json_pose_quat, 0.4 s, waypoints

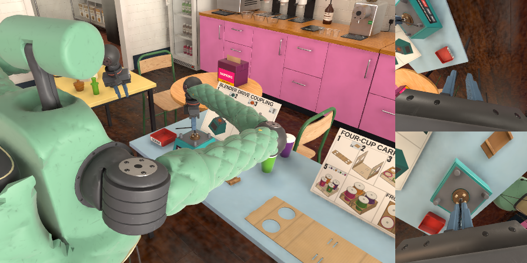R 774 216 187, 0 0 -100, -70 -72 0, 4. L 568 454 361, 28 12 -95, -72 68 -13, 24. Base. Camera -211 -656 946, 65 56 -51, 65 -76 -1
{"right": {"position": [0.774, 0.216, 0.187], "rotation": [0.001, 0.927, -0.375, 0.000], "gripper": 0.004}, "left": {"position": [0.568, 0.454, 0.361], "rotation": [0.152, -0.401, 0.903, -0.003], "gripper": 0.024}, "base": [0.000, 0.000, 0.000]}

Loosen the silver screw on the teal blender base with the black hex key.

{"right": {"position": [0.775, 0.217, 0.187], "rotation": [0.000, 0.791, -0.611, 0.000], "gripper": 0.000}, "left": {"position": [0.569, 0.454, 0.361]}}
